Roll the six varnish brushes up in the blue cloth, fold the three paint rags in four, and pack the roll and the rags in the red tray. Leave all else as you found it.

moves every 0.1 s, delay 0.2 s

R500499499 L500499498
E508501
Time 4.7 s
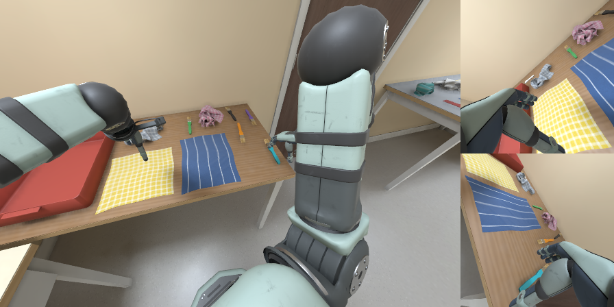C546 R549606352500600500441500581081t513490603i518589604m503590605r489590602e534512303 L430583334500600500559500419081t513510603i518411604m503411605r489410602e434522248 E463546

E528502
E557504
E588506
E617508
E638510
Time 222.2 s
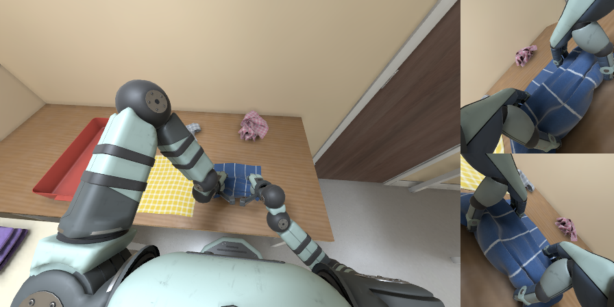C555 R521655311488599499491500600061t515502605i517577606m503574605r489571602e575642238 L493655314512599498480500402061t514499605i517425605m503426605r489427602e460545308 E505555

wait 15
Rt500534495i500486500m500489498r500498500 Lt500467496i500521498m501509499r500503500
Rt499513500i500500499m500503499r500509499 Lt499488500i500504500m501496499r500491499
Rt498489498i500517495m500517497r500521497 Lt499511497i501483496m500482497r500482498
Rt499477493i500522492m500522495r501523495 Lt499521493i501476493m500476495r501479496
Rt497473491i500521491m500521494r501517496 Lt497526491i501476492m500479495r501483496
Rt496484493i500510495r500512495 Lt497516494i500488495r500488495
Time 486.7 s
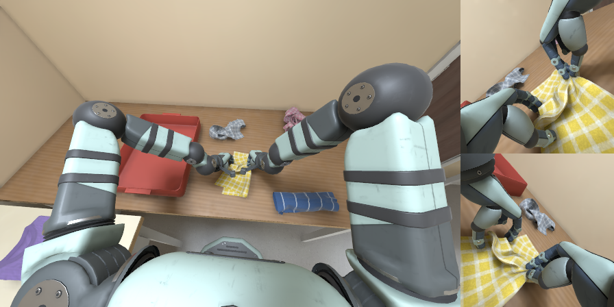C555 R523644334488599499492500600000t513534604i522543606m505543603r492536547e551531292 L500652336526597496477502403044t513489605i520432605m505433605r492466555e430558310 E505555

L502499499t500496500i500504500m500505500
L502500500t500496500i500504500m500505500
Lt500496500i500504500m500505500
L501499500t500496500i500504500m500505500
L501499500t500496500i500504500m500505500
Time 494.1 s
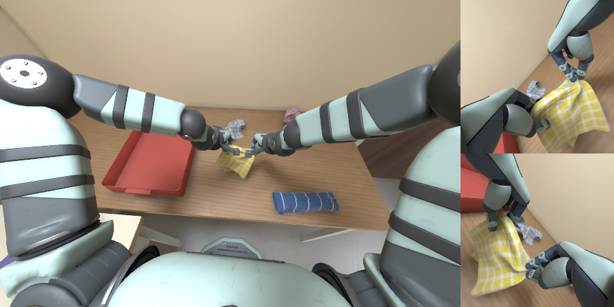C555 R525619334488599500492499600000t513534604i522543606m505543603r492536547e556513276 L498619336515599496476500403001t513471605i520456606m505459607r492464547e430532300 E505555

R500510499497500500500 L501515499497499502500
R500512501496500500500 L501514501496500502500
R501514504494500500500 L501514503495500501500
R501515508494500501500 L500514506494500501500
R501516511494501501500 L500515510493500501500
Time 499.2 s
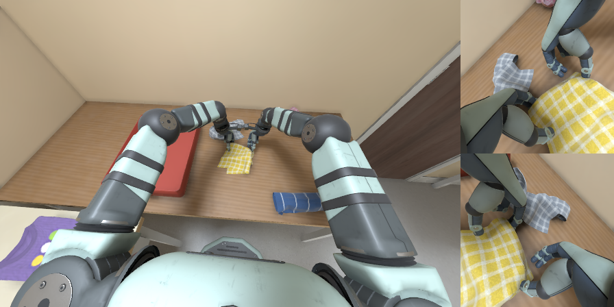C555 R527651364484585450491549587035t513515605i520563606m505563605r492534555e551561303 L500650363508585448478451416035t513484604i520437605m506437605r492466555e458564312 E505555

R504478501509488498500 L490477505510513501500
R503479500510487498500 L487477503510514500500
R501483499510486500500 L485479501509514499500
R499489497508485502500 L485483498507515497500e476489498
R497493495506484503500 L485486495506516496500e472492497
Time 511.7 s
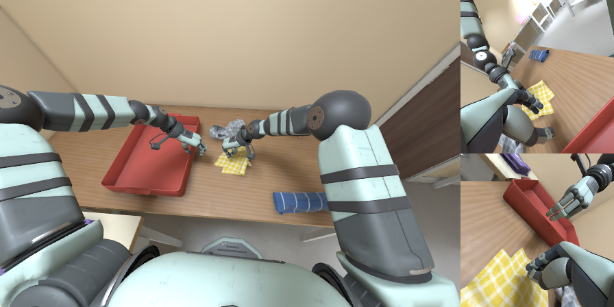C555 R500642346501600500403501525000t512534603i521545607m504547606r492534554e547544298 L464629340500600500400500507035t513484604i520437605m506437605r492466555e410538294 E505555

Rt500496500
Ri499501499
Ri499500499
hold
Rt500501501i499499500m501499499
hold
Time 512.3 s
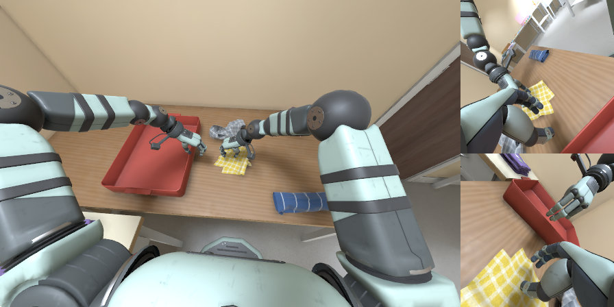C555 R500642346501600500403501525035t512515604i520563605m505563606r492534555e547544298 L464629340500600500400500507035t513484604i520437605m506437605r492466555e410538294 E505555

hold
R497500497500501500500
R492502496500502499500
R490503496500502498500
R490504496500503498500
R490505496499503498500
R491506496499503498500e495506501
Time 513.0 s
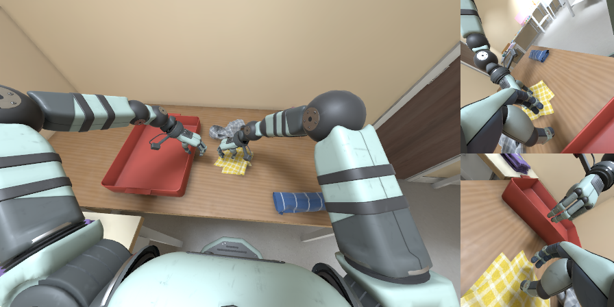C555 R497643345502600499404502527033t512516605i520562606m505562605r492534555e544544298 L464629340500600500400500507035t513484604i520437605m506437605r492466555e410538294 E505555

R491507497500503498500e498507502
R493507497500503498500e498508503
R494507498e498509503
R495509499500501500500e499512504
R496510499e500514505
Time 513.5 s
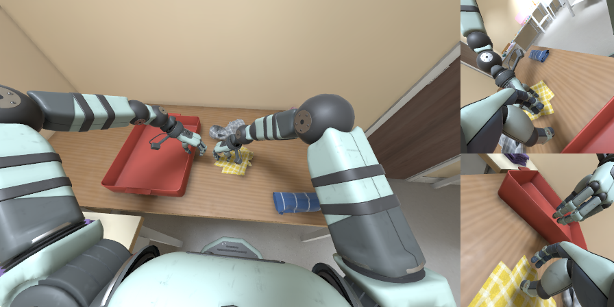C555 R492647344506600498406506532033t512516605i520562606m505562605r492534555e541546298 L464628340500600500400500507035t513484604i520437605m506437605r492466555e410538294 E505555

R497509499e501512504
R499509499
R500508499
R500505499
hold
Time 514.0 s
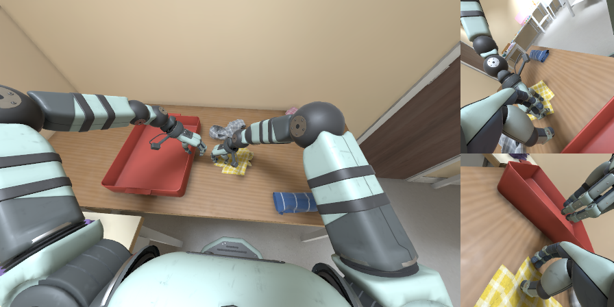C555 R490652344506600498406507533033t512516605i520562606m505562605r492534555e541551300 L464629340500600500400500507035t513484604i520437605m506437605r492466555e410539294 E505555

hold
hold
R501501499
R501502499
hold
hold
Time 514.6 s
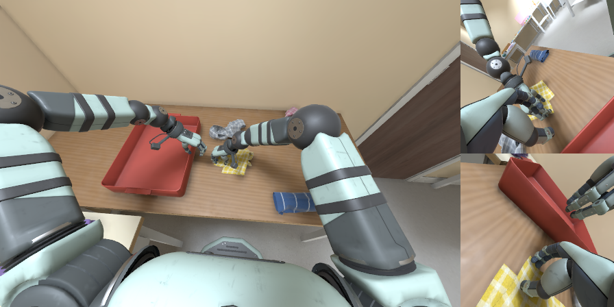C555 R490654344506600498406507533033t512516605i520562606m505562605r492534555e541553300 L464629340500600500400500507035t513484604i520437605m506437605r492466555e410539294 E505555

hold
R500500499
R501501499
R501502498
R501503498
hold
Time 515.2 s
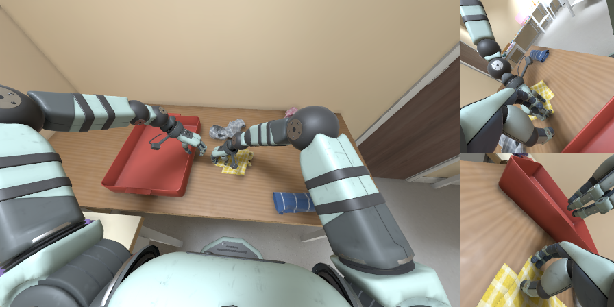C555 R490655344506600498406506533033t512516605i520562605m505562605r492534555e540554300 L464629340500600500400500507035t513484604i520437605m506437605r492466555e410539294 E505555

Ri500501500
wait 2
Rt501501499
hold
Rm500501501
Ri500502500
hold
Rt500502500i500498500m500497500
R503502498500500500500t500504500i500496500m500495500
R504502498500500501500
R504502498i500496500m500496500
R504502498500500501500t500503500i500497500m500496500
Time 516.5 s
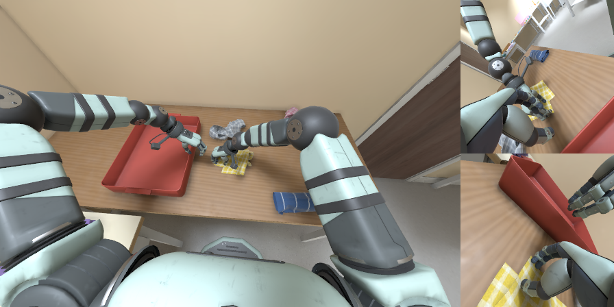C555 R490655344505600498406505533029t513518604i520560605m505559605r492534555e541554301 L464629340500600500400500507035t513484604i520437605m506437605r492466555e410539294 E505555

R504502498i500497500m500496500
R504503498t499503500i500497500m500496500
R504502498i500497500m500495500
R504502497t499502500i500497500m500495500
R504502498t500502501i500497501m500495500
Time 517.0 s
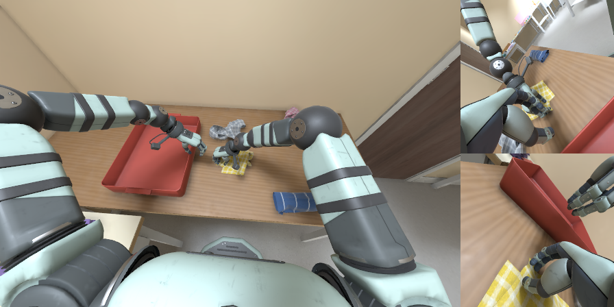C555 R491655344504600499406504533020t513522604i520555605m505554605r492534555e542554301 L464629340500600500400500507035t513484604i520437605m506437605r492466555e410539294 E505555

R504502498t500502501i500497501m500495500
R505502498t500502501i500495500m500495500
R505503497t499504500i500493499m500495500
R505503497t499504500i500493499m500495500
R505502498t500503501i500494500m500494500
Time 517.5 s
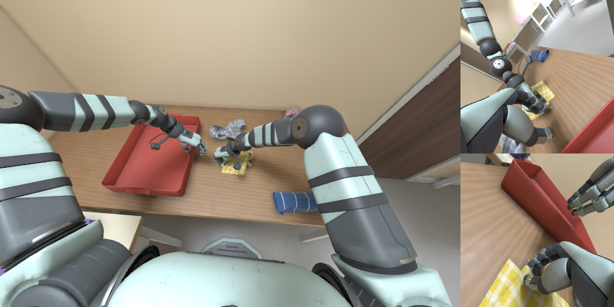C555 R492655344503600499406504533010t513527604i520551606m505547605r492534555e543553301 L464629340500600500400500507035t513484604i520437605m506437605r492466555e410539294 E505555

R505502498t500503501i500495500m500494500
Rt500505500i500494499m500494499
R504503498t500507500i499492498m499497499
Rt500507498i499495498m499495497
Rt501515495i497492497m498490495r500500498
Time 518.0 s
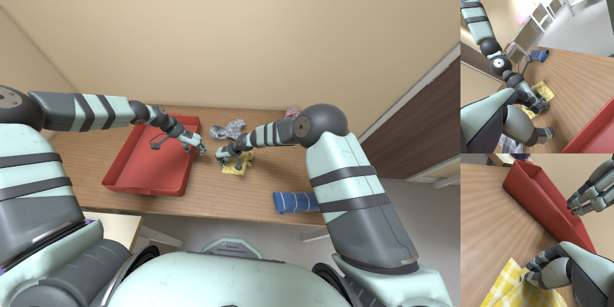C555 R493655343503600499406504533001t513530605i521545606m506542607r492534555e544553301 L464629340500600500400500507035t513484604i520437605m506437605r492466555e410539294 E505555

Rt501522491i496490496m498486493
Rt502524490i497492497m499485493r500500497
Rt502523490
Rm498487492r500500498
Rr500500498
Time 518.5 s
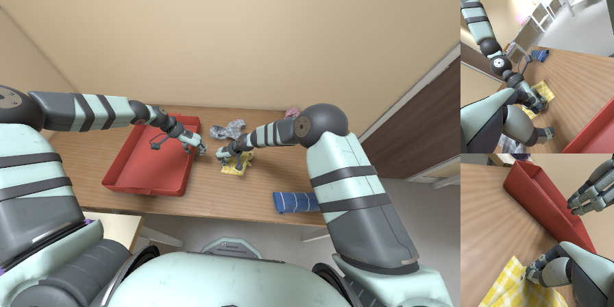C555 R493655343504600499406504533000t513533605i518537604m505541607r492534553e544553301 L464629340500600500400500507035t513484604i520437605m506437605r492466555e410539294 E505555

R501498499r500500498
R502496498r500500498
R502495498500501500500r500500498
R503491499r500500498
R503488500501501501500r500501498
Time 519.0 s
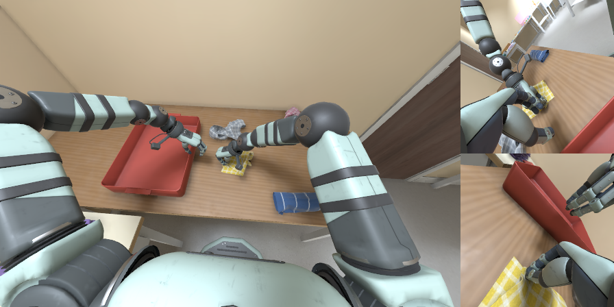C555 R494654342504600498406504533000t513533605i518538604m507541607r492534550e544552300 L464629340500600500400500507035t513484604i520437605m506437605r492466555e410539294 E505555

R504488500
R505488501501501501500
R506489502500502501500r500501499
R506490503500502501500
R507490503501502501500
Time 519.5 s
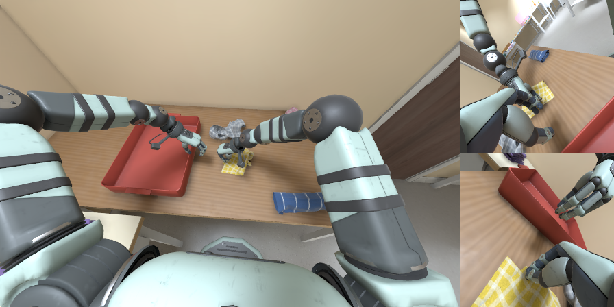C555 R495648343502600499406503535000t513533605i518538604m507541607r492535548e546547299 L464629340500600500400500507035t513484604i520437605m506437605r492466555e410539294 E505555

R507491503501502501500
R507492503500502501500
R506495502500501501500
hold
R501499499
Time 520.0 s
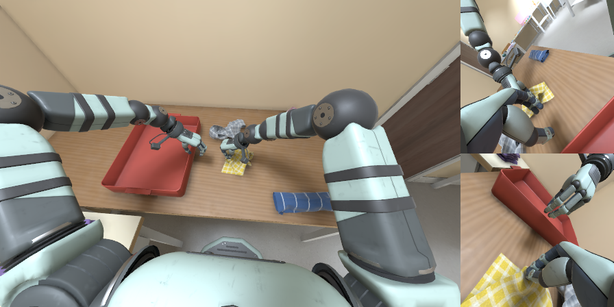C555 R499643346501600500408501539000t513533605i518538604m507541607r492536547e549544298 L464629340500600500400500507035t513484604i520437605m506437605r492466555e410539294 E505555

hold
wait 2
R509496502500502500500 L512504497
R516492504500504500500 L522509496
R520491505500506500500 L527512495
R520492505500506500500 L529513495
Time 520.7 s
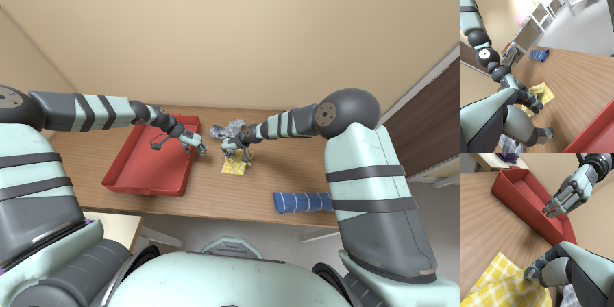C555 R500643346501600500408501540000t513533605i518538604m507541607r492536547e550543298 L466629340500600500400500507035t513484604i520437605m506437605r492466555e411539295 E505555

R518494504500507501500 L529515495
R517496503500507501500 L529515495
R517497504500507500500 L530516494
R516497503500508499500 L531517494
R514498502500508500500 L529517495
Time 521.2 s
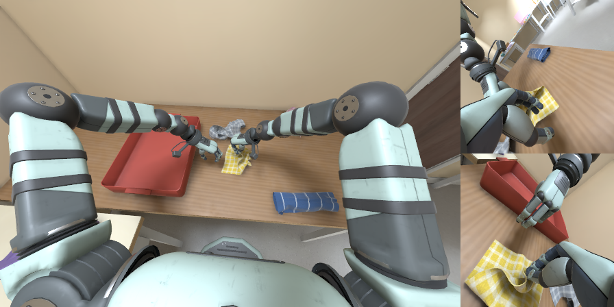C555 R510639349500600500414500551000t513533605i518538604m507541607r492536547e556540297 L481637337500600500400500507035t513484604i520437605m506437605r492466555e420543302 E505555

R511499501500507500500 L525516495
R507499501500506500500 L519516496
R504499500501504500500 L513514497
R502499499501502500500 L508512498
R501499499500501500500 L506511498
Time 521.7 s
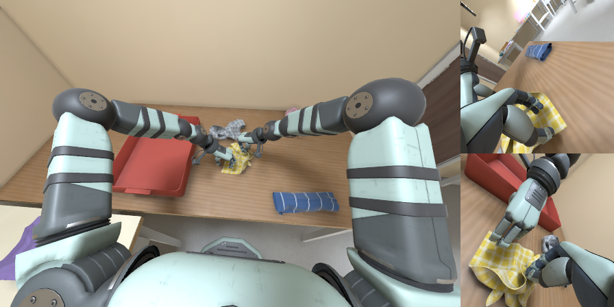C555 R516639351500600499421500562000t513533605i518538604m507541607r492536547e558538296 L495647335500600500400500507035t513484604i520437605m506437605r492466555e430550308 E505555

L504510498
L502509499
hold
L500501499
hold
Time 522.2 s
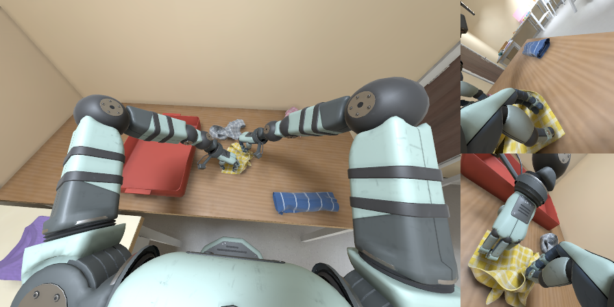C555 R517639351500600500423500564000t513533605i518538604m507541607r492536547e559537295 L499653335500600500400500508035t513484604i520437605m506437605r492466555e433554310 E505555

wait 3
L500499500
hold
L500499500
hold
hold
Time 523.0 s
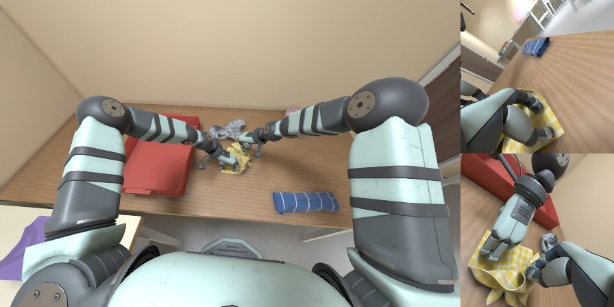C555 R517639351500600500423500563000t513533605i518538604m507541607r492536547e559537295 L499654335500600500400500507035t513484604i520437605m506437605r492466555e433555310 E505555

L500501498
L500503497501501500500e498506501
hold
hold
hold
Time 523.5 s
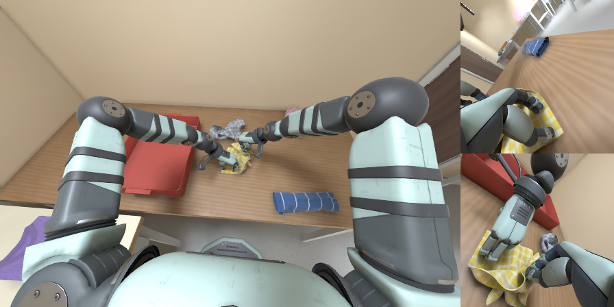C555 R517639351500600500423500563000t513533605i518538604m507541607r492536547e559538295 L499654335500600500400500508035t513484604i520437605m506437605r492466555e433556310 E505555

L500500499
L500501499
L500503499
L500503499
L500503499
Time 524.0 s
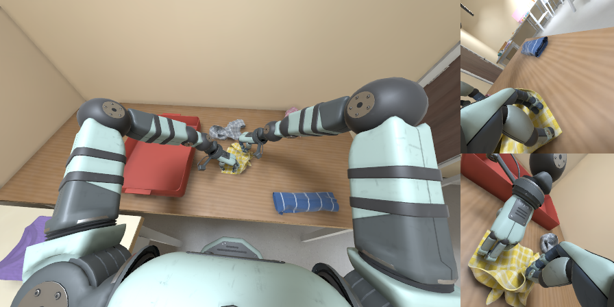C555 R517639351500600500423500563000t513533605i518538604m507541607r492536547e559538295 L498655335500600501400500508035t513484604i520437605m506437605r492466555e433556310 E505555

hold
Lt500499500
hold
Li500499500
Lt500498500m499500500
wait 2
R501499499 L500502498t500496500i500502500m500503500
L501502498t500495500i500504500m501504500
L502502498t500495500m501504500
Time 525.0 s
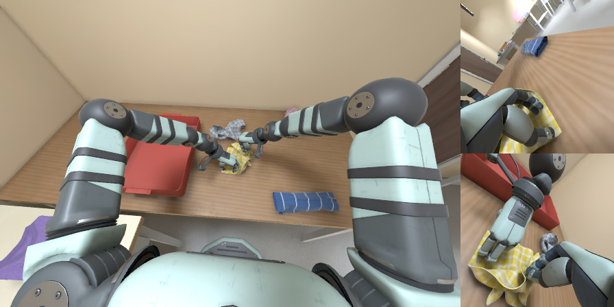C555 R517639351500600500423500563000t513533605i518538604m507541607r492536547e559538296 L499655335500600501400500508034t513485604i520438605m505437605r492466555e433557311 E505555

L502502498t500495500i500504500m500504500
L502502498t500495500i500504500m500504500
L502502499t500495500i500504500m500504500
L502503499t500495500i500504500m500505500
L502503498t500495500i500504500m500505500
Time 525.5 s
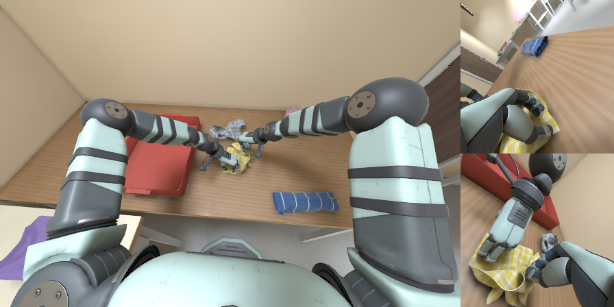C555 R517639351500600500423500563000t513533605i518538604m507541607r492536547e559538296 L500655335500600501400500508024t512480605i520443605m505443605r492466555e434557311 E505555

L502502498t500495500i500504500m500505500
L503502498t501494500i500504500m500505500
Lt501494499i500504500m500505500
L502503498t501493499i500504500m500505500
L503502498i500504501m500505500
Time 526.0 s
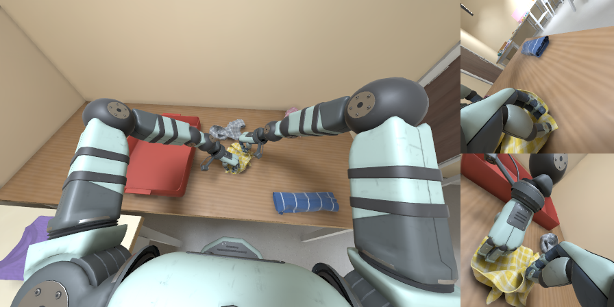C555 R517639351500600500423500563000t513533605i518538604m507541607r492536547e559538296 L501655335500600501400500508012t512475605i520450605m505450605r492466555e435557311 E505555

L502502498t500495500i500504500m500505500
L502502498t500496500i500504500m500505500
L502503498t500495500i500504500m500506500
Lt500494500i500504500m500506500
Lt500498500i500505499
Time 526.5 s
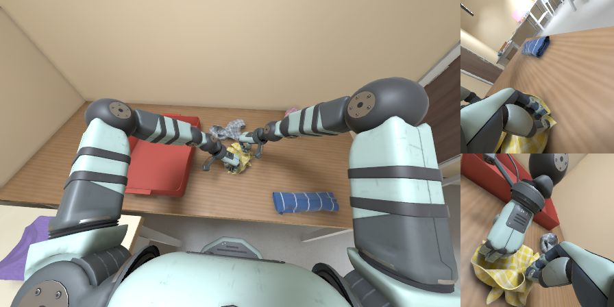C555 R517639351500600500423500563000t513533605i518538604m507541607r492536547e559538296 L502655335500600501400500508001t512471605i520456605m506457606r492466555e436557311 E505555

L500503499t501490497m499504498
L499503499t501481493i498507497m498508495r500500498
Lt502473490i496510496m498511494
L499502499t503473489m499512493r500500497
hold
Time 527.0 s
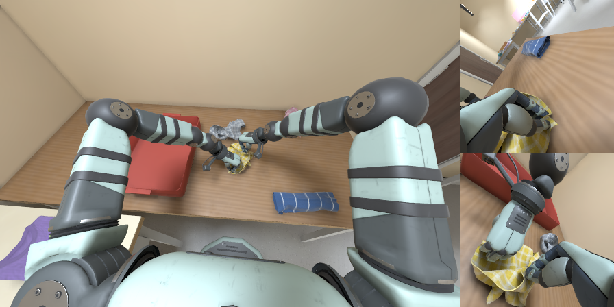C555 R517639351500600500423500563000t513533605i518538604m507541607r492536547e559538296 L503655335500600501400500508000t512471606i521459605m503460606r492466554e436557311 E505555

Lr500500498
Lr500500498
Lr500500498
L499501498r500500498
R500499499500501500500 L499498498r500500498
R499499500500502500500 L499495498r500499498
R499498500500503500500 L500491498499499500500
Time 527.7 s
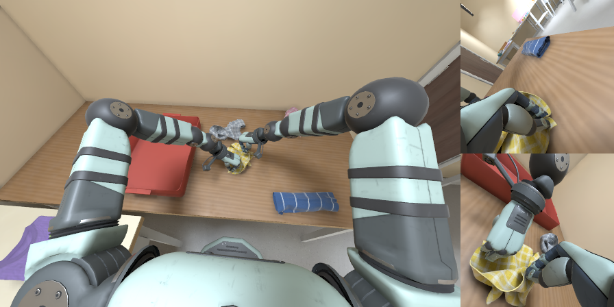C555 R517639351500600500423500563000t513533605i518538604m507541607r492536547e559538296 L503655334500600501400500508000t513471606i519459605m506460606r492466550e436557311 E505555

R499497500500503500500 L500489497r500499499
R498496500500503500500 L499487497r500499499
R497496501501504500500 L499485497500496499500
R496495503501506500500 L499484495500490499500
R495493504500507500500 L498482493500485500500r499499499
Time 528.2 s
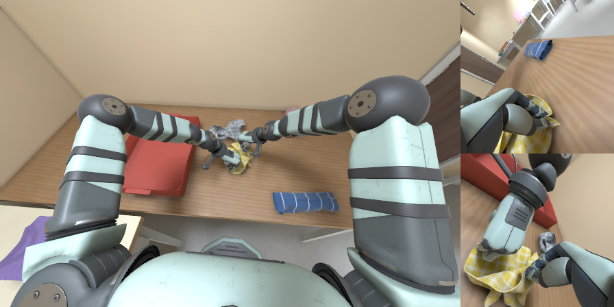C555 R516638352500600500426500567000t513533605i518538604m507541607r492536547e558537295 L502651334500600500400500507000t512471606i519459605m506460606r492465548e435553310 E505555

R493490506500507500500 L498481491500484501500
R492488508500507499500 L498480490500485500500
R492488508500507500500 L498480489500486500500
R491488508500506500500 L498481488500487500500
R492488508500506500500 L498481488500488500500
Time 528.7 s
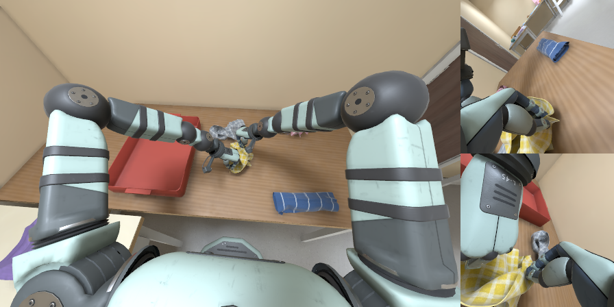C555 R513634355500600500435500576000t513533605i518538604m507541607r492536547e554534294 L501641330500600500402500482000t512471606i519459605m506460606r491464547e428545306 E505555

R494491507500505500500 L498486491500491500500
hold
R500499500 L501498499
hold
hold
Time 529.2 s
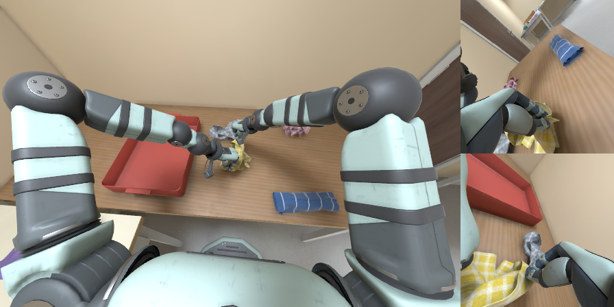C555 R509629359500600500442500582000t513533605i518538604m507541607r492536547e551533294 L500633326501600500406501465000t512471606i519459605m506460606r491464547e425539302 E505555

hold
hold
L501500498
L501500498
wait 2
Re507504502
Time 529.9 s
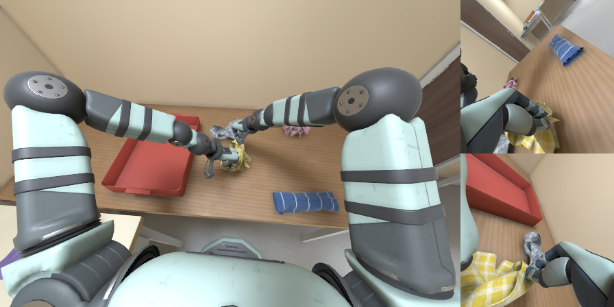C555 R509629359500600500442500582000t513533605i518538604m507541607r492536547e551533293 L501633326501600500406500465000t512471606i519459605m506460606r491464547e426539302 E505555

Re516508504
Re521511506
Re521512506
Re520514506
R499497499501501500500e515512504 L499497498500498500500e498502500
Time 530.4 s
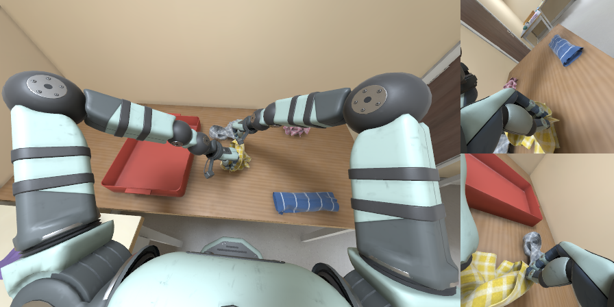C555 R509629359500600500442500582000t513533605i518538604m507541607r492536547e557535294 L501633326501600500406500465000t512471606i519459605m506460606r491464547e426539302 E505555

R496490500501503500500e501501500 L497488495500494500500e495495495
R493483500500506500500 L494480492500490500500e494485489
R491478500500508500500 L492475491500487501500e495481486
R490476500500508500500 L492473491500486501500
R490475501500509500500 L493471492500485500500
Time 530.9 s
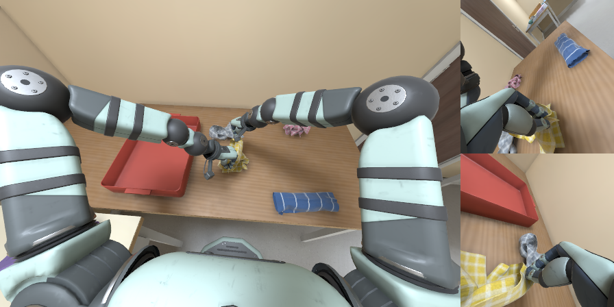C555 R507624359500600500448500585000t513533605i518538604m507541607r492536547e561537295 L499627324500600499411500455000t512471606i519459605m506460606r491464547e423535299 E505555

R490474502500510500500 L493470493500484500500
R490472501500510500500 L492469493500484501500
R488470500500509500500 L492468494500484501500
R488470499500509500500 L492467494500486500500
R489470499501508500500 L493467495500488500500
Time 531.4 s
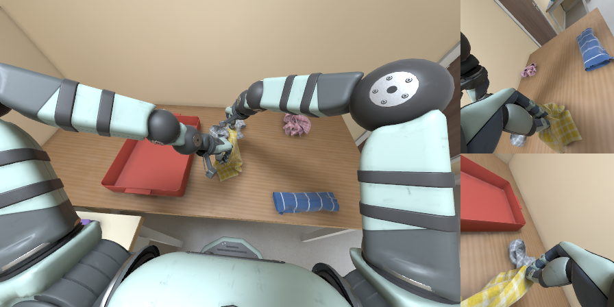C555 R502609361500600500464500593000t513533605i518538604m506541607r492536547e554530291 L494611320500600500428500431000t512470606i519459605m506460606r491464547e422522288 E505555

R489470500501508500500 L493468496500489500500
R489471500500508500500 L494469496500490500500
R490472500500507500500e485497496 L494471496500490500500e496490481
R490473499500506500500e486498497 L494473497500491501500e495495488
R491475500500506500500 L495475498500491501500e494499493
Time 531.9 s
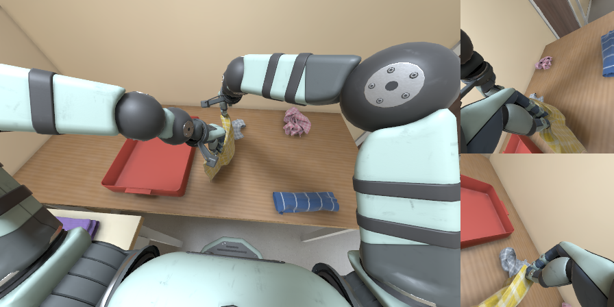C555 R495593361500600500478500598000t513533605i518538604m506541607r492536547e545524286 L490593319500600500445500416000t513470605i519459605m506460606r491464547e421511274 E505555

R493480500500505500500 L496479499500493500500e495501496
R497489499500503500500 L498488499500496500500e497501499
Le500500501
R502499499 Lt502475490
hold
